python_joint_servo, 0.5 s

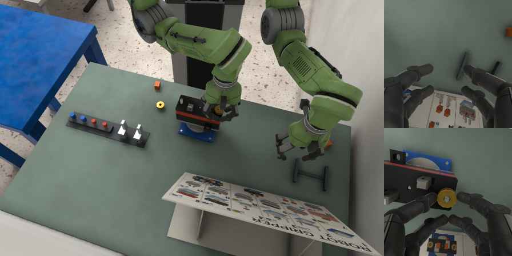R joints -43 -7 29 94 112 157 67, 349 54 929, 0 0 -100, 4 100 0, 27, tips 18 -22 147, 18 21 147, -18 8 143, -18 -7 143. L joints 10 -12 42 80 125 141 25, 455 264 910, 0 0 -100, 0 100 0, 42, tips 18 29 146, 18 -29 147, -18 -29 146, -18 29 146. Torso joints 800. Base. Camera 770 -7 1603, -48 -2 -88, -4 100 -1
right.servo_j([-0.756, -0.123, 0.512, 1.642, 1.953, 2.743, 1.178])
right.gripper.move(0.027)
right.move_thumb(0.018, -0.022, 0.147)
right.move_index(0.018, 0.021, 0.147)
right.move_middle(-0.018, 0.008, 0.143)
right.move_ring(-0.018, -0.007, 0.143)
left.servo_j([0.175, -0.211, 0.727, 1.399, 2.186, 2.465, 0.437])
left.gripper.move(0.042)
left.move_thumb(0.018, 0.029, 0.146)
left.move_index(0.018, -0.029, 0.147)
left.move_middle(-0.018, -0.029, 0.146)
left.move_ring(-0.018, 0.029, 0.146)
torso.move(0.800)
base.move(0.000, 0.000, 0.000)

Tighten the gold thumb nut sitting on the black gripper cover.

right.servo_j([-0.808, -0.215, 0.723, 1.470, 2.069, 2.609, 0.165])
right.gripper.move(0.037)
right.move_thumb(0.019, -0.027, 0.147)
right.move_index(0.018, 0.026, 0.147)
right.move_middle(-0.018, 0.024, 0.146)
right.move_ring(-0.018, -0.024, 0.146)
left.servo_j([0.175, -0.210, 0.727, 1.398, 2.186, 2.465, 0.438])
left.move_index(0.018, -0.029, 0.146)
